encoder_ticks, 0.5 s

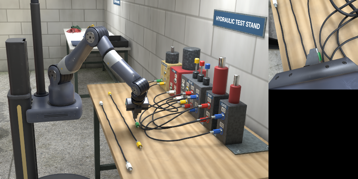R joints 49 54 69 21 80 -144, 424 -301 53, 3 49 -87, 100 -5 0, 0. Torso joints 515. Base. Camera 45 -1804 694, 23 92 -30, 97 -23 2
2605,2667,2829,2283,2956,412,0,515,0,0,2048

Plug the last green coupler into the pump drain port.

2588,2674,2905,2301,2869,402,0,515,0,0,2048
